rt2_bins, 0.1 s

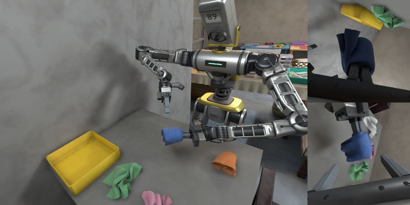R 451 -81 242, 54 46 -71, 51 49 71, 104. L 492 2 175, 68 -74 3, 73 67 -15, 4. Base. Camera 943 330 637, -63 -63 -45, -68 73 -8

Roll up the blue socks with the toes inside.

0 130 130 128 128 128 128 14 127 128 127 112 145 127 245 128 128 128
